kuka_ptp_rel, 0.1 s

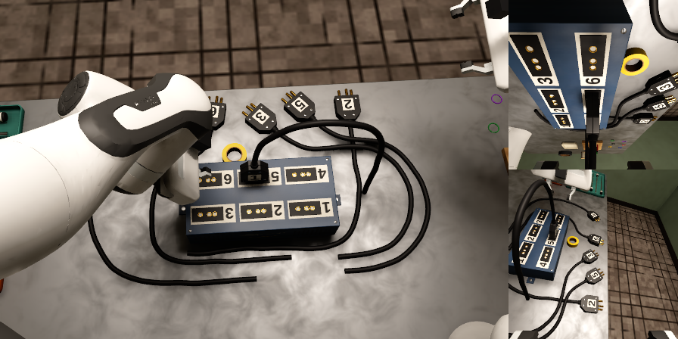R joints -8 -9 -5 134 58 72 41, 544 -321 1168, 15 80 -58, 97 1 26, 80. L joints 18 -2 8 147 60 37 -117, 459 121 1011, -3 -55 -83, 100 -5 0, 50. Camera 90 79 1827, 38 -5 -92, -12 -99 1

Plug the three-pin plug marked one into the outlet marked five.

L: PTP_REL {A1 -0.33, A2 -0.68, A3 -0.35, A4 0.21, A5 -0.68, A6 0.63, A7 0.22}
